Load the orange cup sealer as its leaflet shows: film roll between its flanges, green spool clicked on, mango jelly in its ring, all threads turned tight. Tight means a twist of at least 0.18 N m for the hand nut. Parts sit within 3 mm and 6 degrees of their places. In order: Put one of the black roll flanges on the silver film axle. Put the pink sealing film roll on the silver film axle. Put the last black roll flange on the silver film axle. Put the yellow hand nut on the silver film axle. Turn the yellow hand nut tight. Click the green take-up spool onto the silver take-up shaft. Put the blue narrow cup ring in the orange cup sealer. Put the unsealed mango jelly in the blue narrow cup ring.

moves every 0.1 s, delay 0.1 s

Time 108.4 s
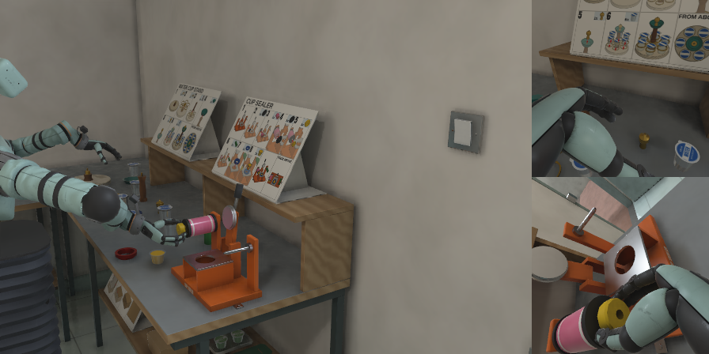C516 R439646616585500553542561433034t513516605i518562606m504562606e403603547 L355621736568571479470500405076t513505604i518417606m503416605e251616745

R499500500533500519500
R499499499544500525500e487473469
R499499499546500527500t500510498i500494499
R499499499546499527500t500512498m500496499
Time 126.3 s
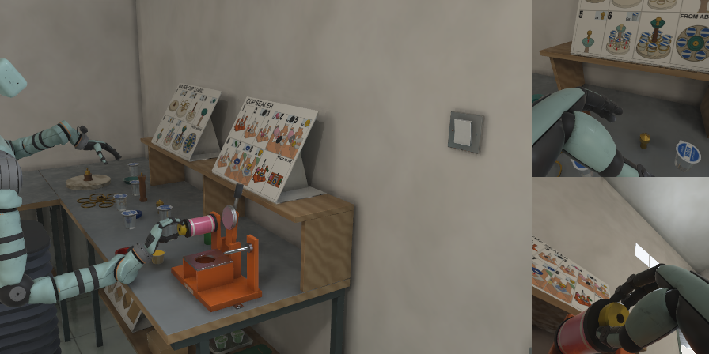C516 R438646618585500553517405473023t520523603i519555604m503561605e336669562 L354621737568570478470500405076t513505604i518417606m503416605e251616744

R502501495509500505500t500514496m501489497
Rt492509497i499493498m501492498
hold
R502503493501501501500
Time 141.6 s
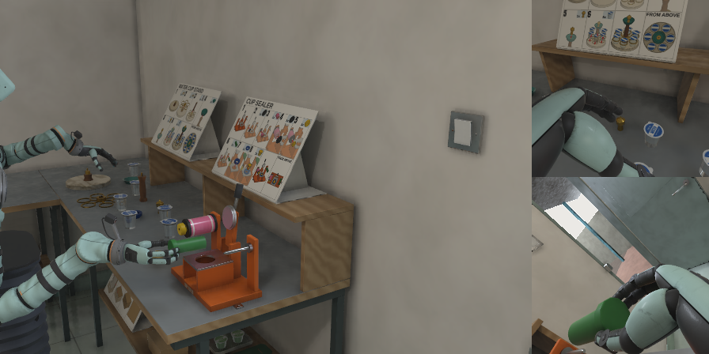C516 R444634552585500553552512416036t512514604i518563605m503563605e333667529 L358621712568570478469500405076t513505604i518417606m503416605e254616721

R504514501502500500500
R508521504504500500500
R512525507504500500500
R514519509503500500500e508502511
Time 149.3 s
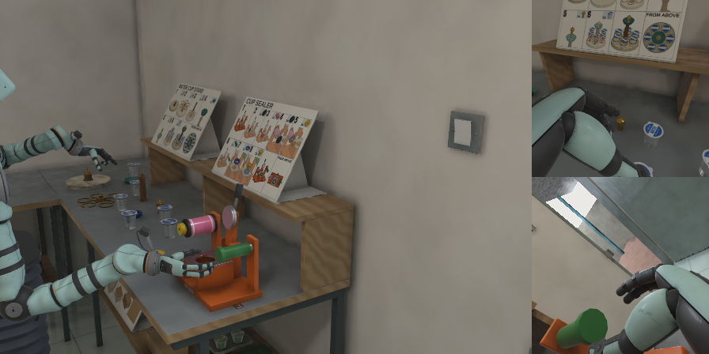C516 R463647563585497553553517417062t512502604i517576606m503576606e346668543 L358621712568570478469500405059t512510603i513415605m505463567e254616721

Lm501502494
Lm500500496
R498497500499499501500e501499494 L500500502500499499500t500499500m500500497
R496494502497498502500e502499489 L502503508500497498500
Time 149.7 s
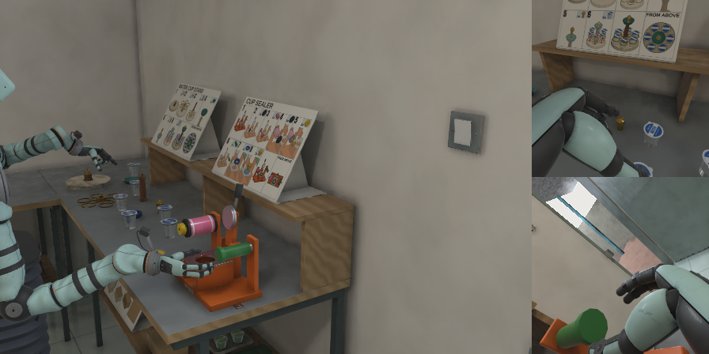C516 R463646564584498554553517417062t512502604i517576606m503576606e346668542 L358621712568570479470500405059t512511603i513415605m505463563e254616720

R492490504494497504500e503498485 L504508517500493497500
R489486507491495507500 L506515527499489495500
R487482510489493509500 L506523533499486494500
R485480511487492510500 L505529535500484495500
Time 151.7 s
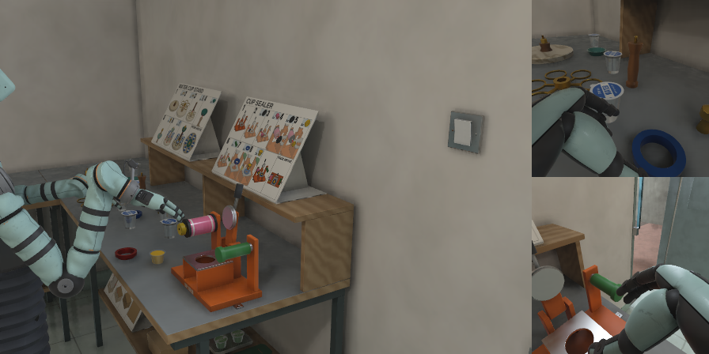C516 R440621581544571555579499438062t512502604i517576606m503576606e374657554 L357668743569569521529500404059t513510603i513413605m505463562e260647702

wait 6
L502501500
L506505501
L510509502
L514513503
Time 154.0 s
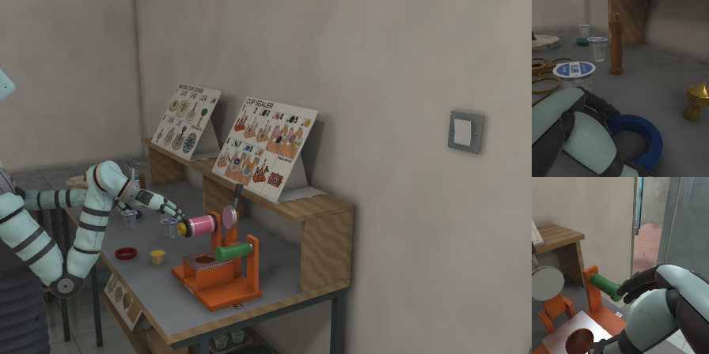C516 R440621581544571555579499438062t512502604i517576606m503576606e374658554 L368680746569569521529500404048t513501604i513418606m505463562e271650701

Lt500496501i500502501
Lt500491501i500507502m500500498
Lt501484501i501512502m500500497
Lt501484500i501515501
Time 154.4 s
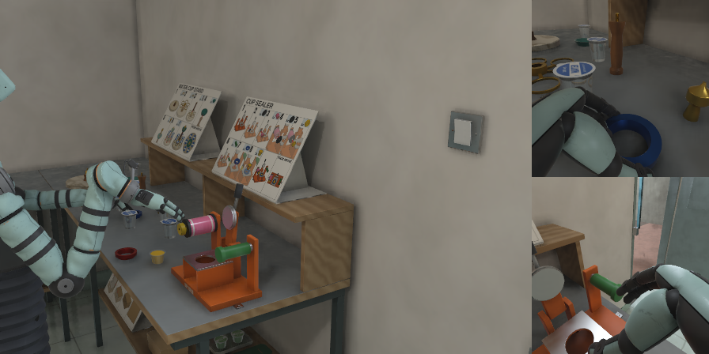C516 R440621581544571555579499438062t512502604i517576606m503576606e374658554 L368680746569569521529500404045t513499605i512419606m505463561e271650701

Lm500500497
hold
Lm500500497
hold
hold
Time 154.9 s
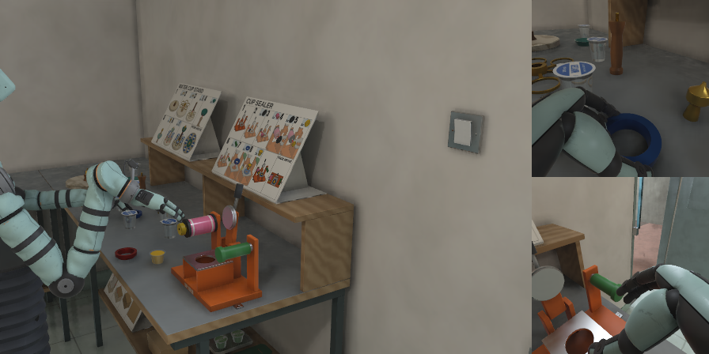C516 R440621581544571555579499438062t512502604i517576606m503576606e374658554 L368680746569569521529500404044t513498605i513419606m505463557e271650701

L500495500t500486500m500500498e502497503
L500491500e502496504
L499484499e502497504
L499476497t501486500m500500498e502497504
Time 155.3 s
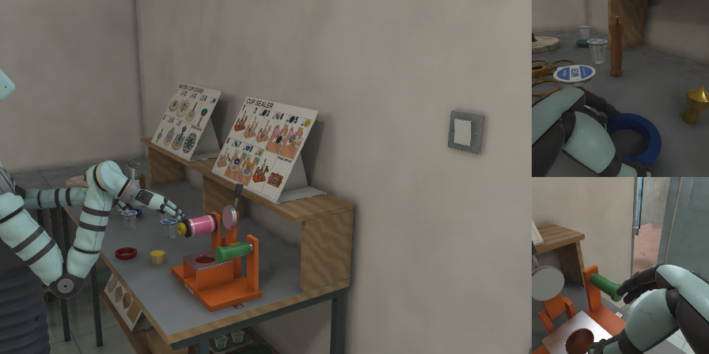C516 R440621581544571555579499438062t512502604i517576606m503576606e374658554 L368676746569569521529500404044t512498605i513419606m505463555e271649702

L501468492500501500500e503497503
L502462486500502500500e504497503
L503460478500504500500e506498501
L505459472500505500500e510500499
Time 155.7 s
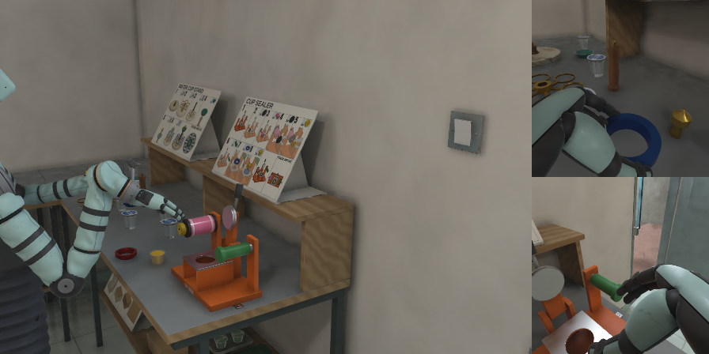C516 R440621581544571555579499438062t512502604i517576606m503576606e374658554 L369661740570569518526500403044t512498605i513419606m505463553e272648703

L506459468500506500500e514501498
L506459467500506500500e518501497
L506458467500506500500e522501495
L506457467500506500500e527501493
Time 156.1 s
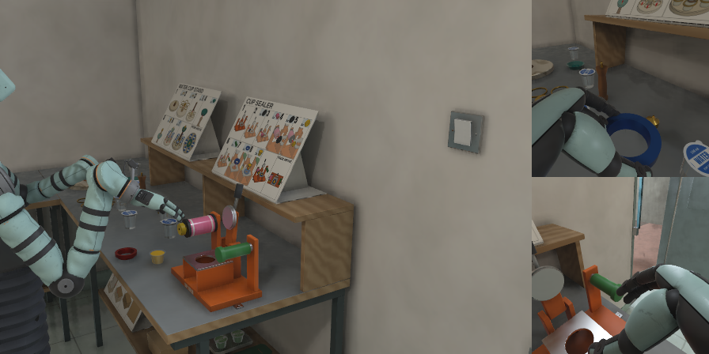C516 R440621581544571555579499438062t512502604i517576606m503576606e374657554 L372643726571569512517500401044t512498605i513419606m505463553e279648702

L505458467500506500500e531501491
L505459467500506500500e535500488
L506460468500506500500e538499485
L506463471500506500500e538497483
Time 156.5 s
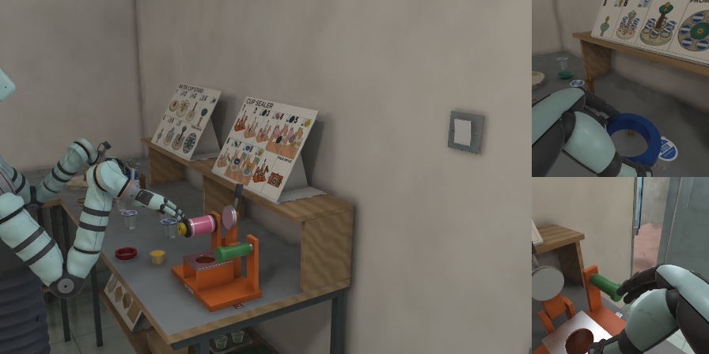C516 R440621581544571555579499438062t512502604i517576606m503576606e374658554 L376624710572569505507500400044t512498605i513419606m505463553e294648697

L504472478500504500500e531498484
L502482486500502500500e522500484
L500491493e512501489
L499496498e504500497
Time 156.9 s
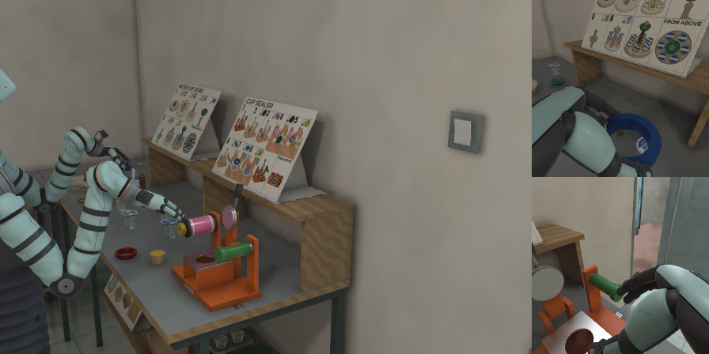C516 R440622581544571555579499438062t512502604i517576606m503576606e374658554 L377618705572570502504500400044t512498605i513419606m505463553e304648690

Le500500501
hold
R499498500
B500496500
B500489500
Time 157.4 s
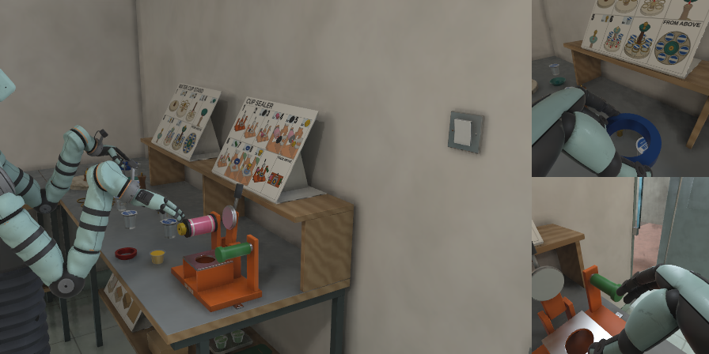C516 R440621581544571555579499438062t512502604i517576606m503576606e374658553 L377618705572569502504500400044t512498605i513419606m505463553e305648690

Lt503486500i500514502m500499499 B500481500
B500473500
B500465501
B500458501
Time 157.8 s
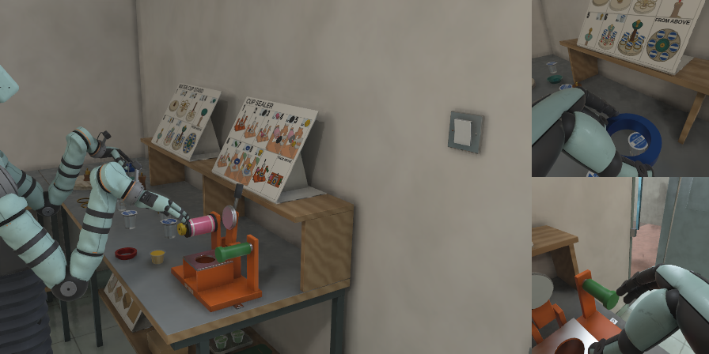C516 R446621573544571555579499438062t512502604i517576606m503576606e380658543 L383619697572569502504499400044t514498605i512419606m505462552e312649679

Lt500486500 B500452500
B499447500
B499443500
B500439500
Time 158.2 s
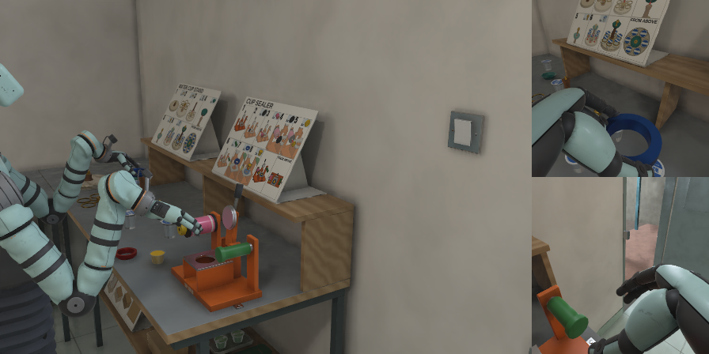C516 R458621551544571555579499438062t512502604i517576606m503576606e392658523 L395618675572569503504500400044t514498605i512419606m505462552e324649658

B500436501
B500433501
B500431500
B500431500
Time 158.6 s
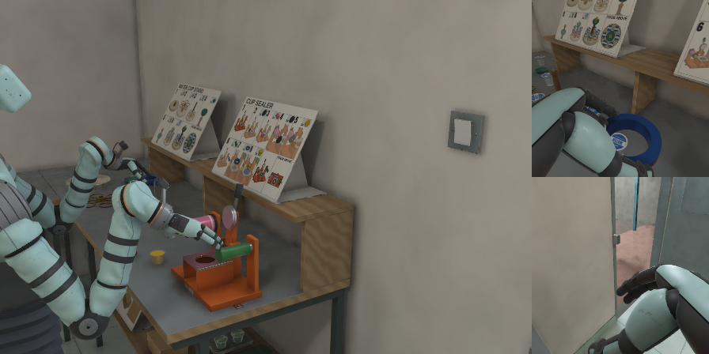C516 R474621526544571555579499438062t512502604i517576606m503576606e408658498 L411618650572569503504500400044t514498605i512419606m505462552e340649633

Lt499486500 B500431500
B500432500
B499434501
B500436501
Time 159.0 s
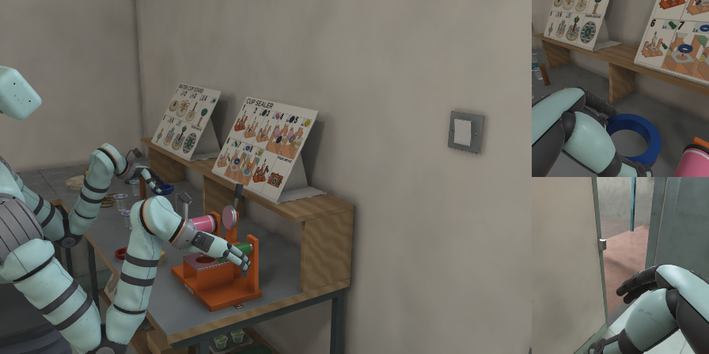C516 R491622501543571555579500438062t512502604i517576606m503576606e423658473 L428618625572570503504500400044t512498605i512419606m505462552e355649608

L493497499 B500441500
B499447500
B499452500
B500458500
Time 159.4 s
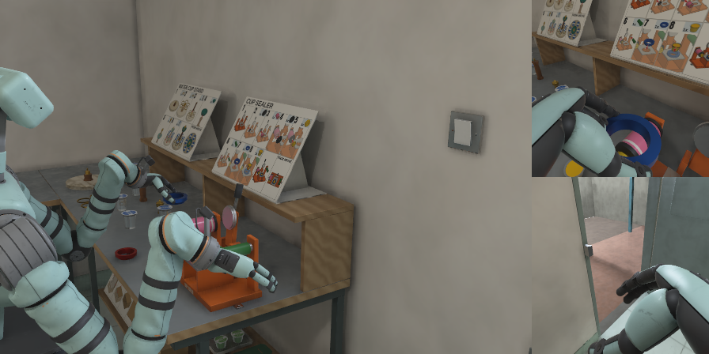C516 R503621480544571555579499438062t512502604i517576606m503576606e436658453 L439617604572569503504500400044t512498605i512419606m505462552e367649587

L499500500500501500500 B500464501
B500471501
B500479500
B500487500
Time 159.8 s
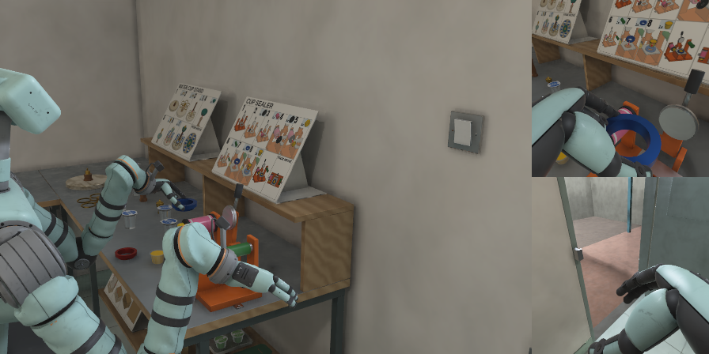C516 R510622468544571556579500439062t512502604i517576606m503576606e443658442 L447617592572569503504500400044t512498605i512419606m505462552e374649576

hold
L497499500
hold
hold
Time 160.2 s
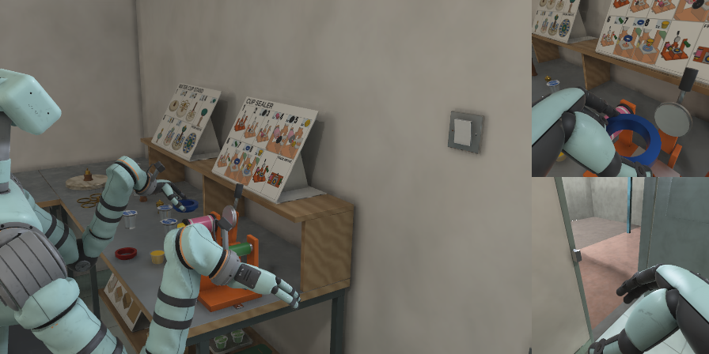C516 R510621468544571555579499439062t512502604i517576606m503576606e444658441 L447617592572569503504500400044t512498605i512419606m505462552e375649575

hold
L501505499
L504514501
L508526504
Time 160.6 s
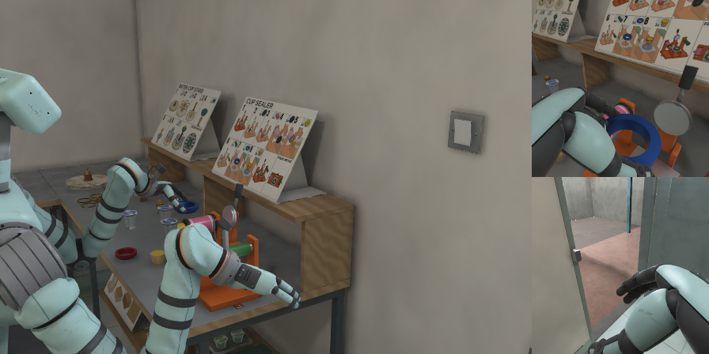C516 R511621468544571555579499439062t512502604i517576606m503576606e444658441 L448621592572569503504500400044t512498605i512419606m505462552e372650577

L512536505e477496521
L513541504e479495519
L513540504499500499500e484496513
L512535503e491497508
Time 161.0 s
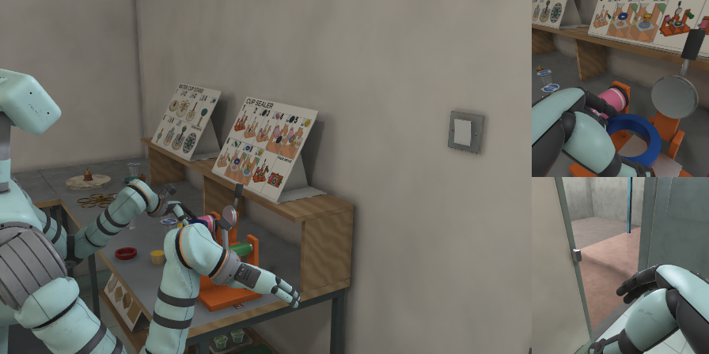C516 R510621468544571555579499439062t512502604i517576606m503576606e444658441 L455638595572569503504499400044t512498605i512419606m505462552e362650582

L509530501t502487500i501515501e496497505
L507524500500501500500
L505518500
L503513499
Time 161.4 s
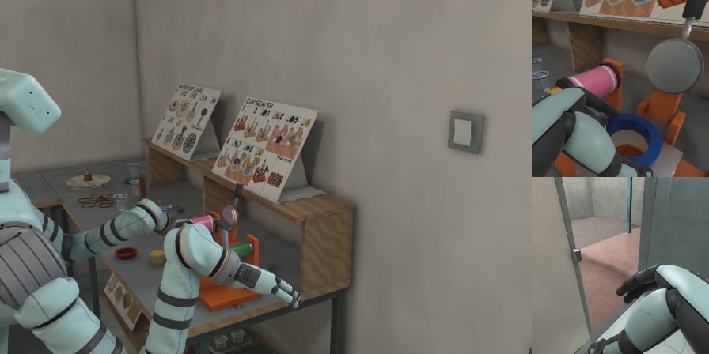C516 R510621468544571555579499439062t512502604i517576606m503576606e444658441 L459649595572569502504499400045t513498605i513420606m505462552e359650583

L501508498
L500504499
hold
hold
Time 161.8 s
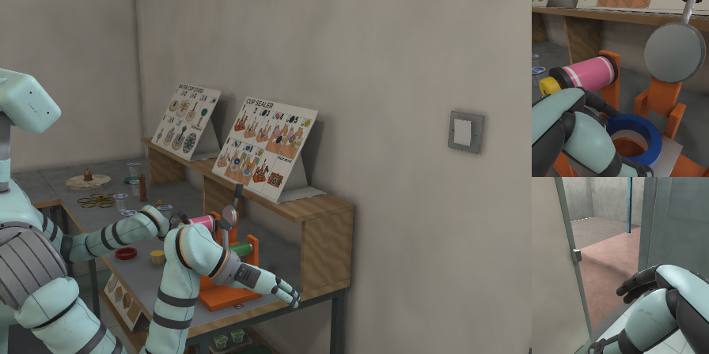C516 R510621468544571555579499439062t512502604i517576606m503576606e444658441 L459652595572569502503499400045t513498605i513420606m505462552e359650583

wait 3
L498500498
hold
hold
L499499499
hold
hold
L499500499500500503500
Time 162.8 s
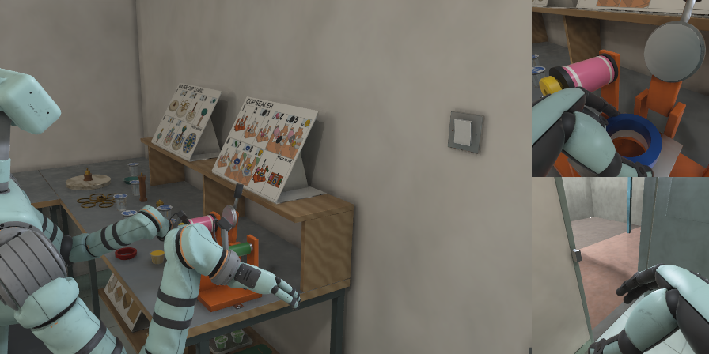C516 R510621468544571555579499439062t512502604i517576606m503576606e444658441 L459652595572569502503499400045t513498605i513420606m505462552e359650583

R498499499 L499502499500500506500
L499504500500500509500
L499505500500500512500
L499505500501500510500
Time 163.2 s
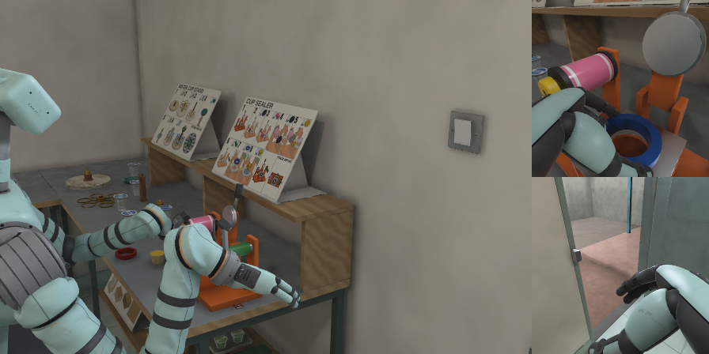C516 R510621468544571555579499439062t512502604i517576606m503576606e444658441 L459654595564577502503499400045t513498605i513420606m505462552e363650581

L500505499501500506500e512493503
L500505499e508494504
L500504500
L501503499500500498500
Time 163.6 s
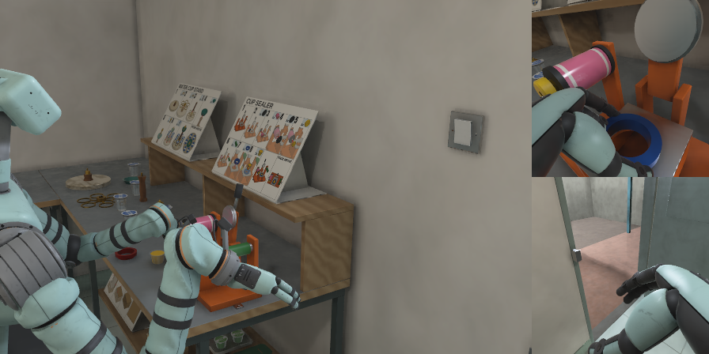C516 R510621468544571555579499439062t512502604i517576606m503576606e444658441 L460657596558582502504500400045t513498605i513420606m505462552e365649581

L500502499500500496500
L499503499500500493500
L498504499500500492500
L497504500500500492500
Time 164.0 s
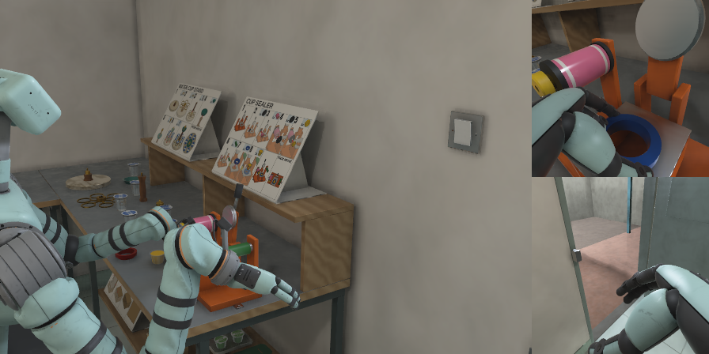C516 R510621468544571555579499439062t512502604i517576606m503576606e444658441 L460658596564577503504500400045t512499604i512420606m505462552e361650582

L497504500500500492500
L497502499500501494500
L497502499500501496500
hold
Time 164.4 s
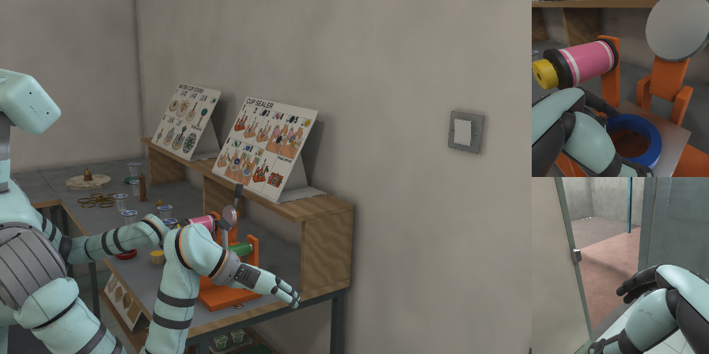C516 R510621468544571555579499439062t512502604i517576606m503576606e444658441 L459659596571570502503500400045t513499604i513420606m505462552e357651583

hold
Lt500489500i500510501
Lt500496500i500503500
Lt500501500i500499500
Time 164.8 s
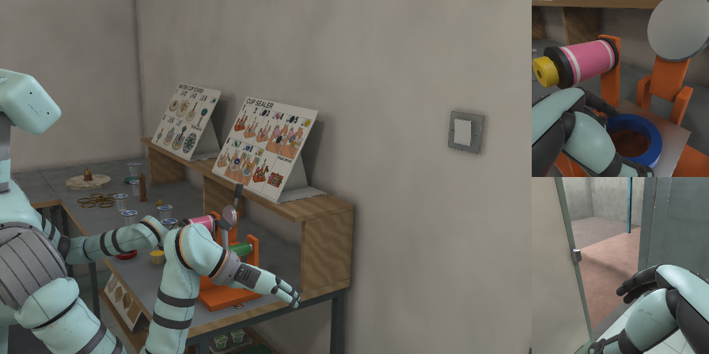C516 R510621468544571555579499439062t512502604i517576606m503576606e444658441 L459659596572569502503500400046t513499604i512419605m505462552e356651583

Lt500502500i500499500
Lt500502500i500499500
Lt500502500i500498500
Lt500503500
Lt500504500m500501502
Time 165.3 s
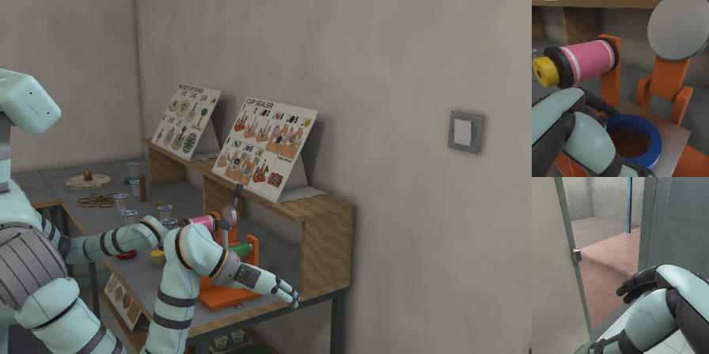C516 R510621468544571555579499439062t512502604i517576606m503576606e444658441 L459659596572569502503500400050t513502604i512416605m505462552e356651583

Lm500500505
Lm500500506
Lt500502500i501498500m500500505
L497498499t500505499i501495498m500500504
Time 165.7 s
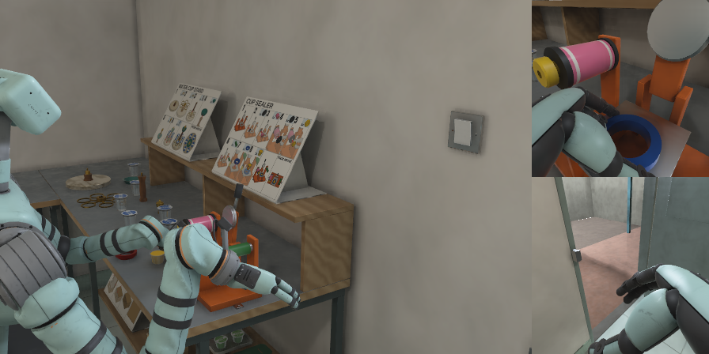C516 R510621468544571555579499439062t512502604i517576606m503576606e444658441 L459659596572569502503500400054t513506604i513415605m505463558e356651583

L494495499m500501504
L490489499
L487483499e501496504
L485479500e501495505
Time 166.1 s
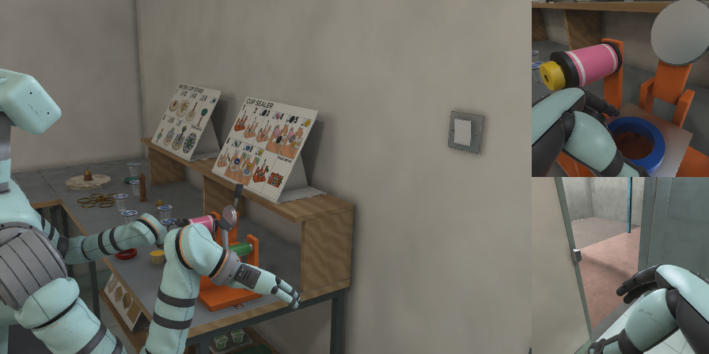C516 R510621468544571555579499439062t512502604i517576606m503576606e444658441 L456655595572569502503500400058t513510603i513414605m505464562e354651583

L485477500e502496504
L488481499e504497502
L491487499e505498502
L495493499e505497502
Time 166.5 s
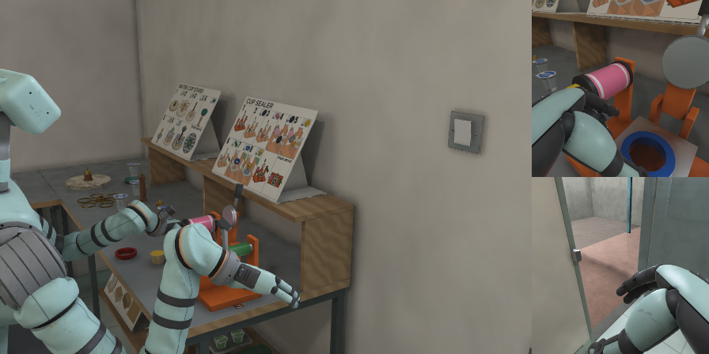C516 R510621468544571555579499439062t512502604i517576606m503576606e444658441 L451647595572569502503500400059t513510603i513414605m505464562e353651584

L498498499
hold
hold
hold
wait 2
